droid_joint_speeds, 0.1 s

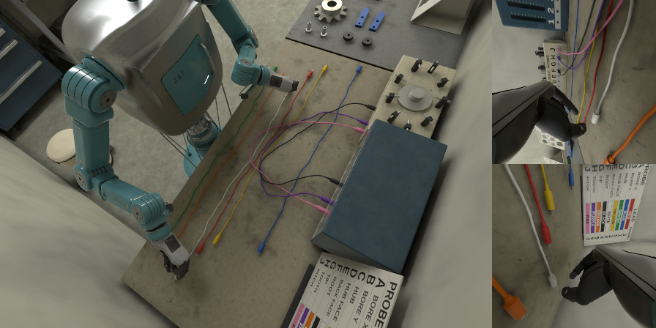R joints -12 36 17 121 -1 -67 -7, 397 -540 51, 4 -70 -71, 100 1 4, 10, tips 15 29 124, 15 65 126, 6 43 74. L joints 18 18 -49 125 -41 -114 15, 387 225 50, 2 71 -70, -100 -2 -5, 11, tips 15 -28 124, 15 -65 125, 6 -43 74. Torso joints 333. Base. Camera 660 -356 821, -30 26 -92, 85 51 -13

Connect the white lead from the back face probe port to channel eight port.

[0.02, -0.12, -0.13, -0.20, -0.19, 0.21, 0.06, 0.90, 0.000, 0.000, 0.000, 0.000, 0.000, 0.000, 0.000, 0.000, 0.000, -0.31, -0.15, 0.17, -0.19, -0.21, 0.37, 0.02, 0.88, 0.000, 0.000, 0.000, 0.000, 0.000, 0.000, 0.000, 0.000, 0.000, -0.001, 0.000, 0.000, 0.00]
